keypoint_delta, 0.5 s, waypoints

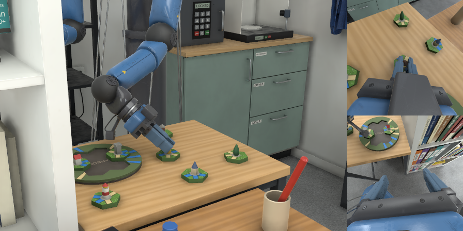R -422 357 1254, 21 78 -59, -87 -12 -47, 94. L -13 463 1092, 74 65 -18, -23 0 -97, 14. Base. Camera 498, 0 33 94, 100 -1 0

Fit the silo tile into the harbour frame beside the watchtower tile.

L502462519467501455474501420 B500500500
